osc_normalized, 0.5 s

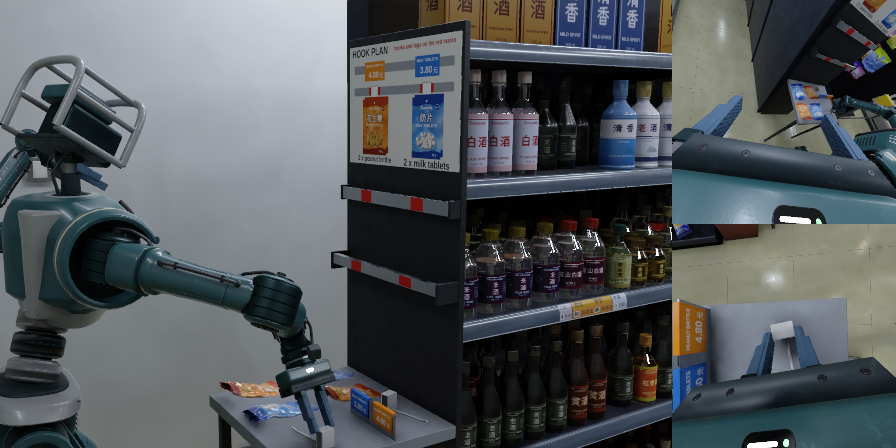R 422 -322 45, 9 -50 -86, -98 -18 0, 29. L 184 466 484, 76 -43 -49, -32 -90 29, 110. Base. Camera -232 -1504 649, 50 85 -15, 86 -50 0

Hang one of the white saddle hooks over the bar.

[0.189, 0.110, 0.579, -0.043, -0.060, 0.401, 0.55, 0.000, 0.000, 0.000, 0.000, 0.000, 0.000, -1.00, 0.000, 0.000, 0.000]
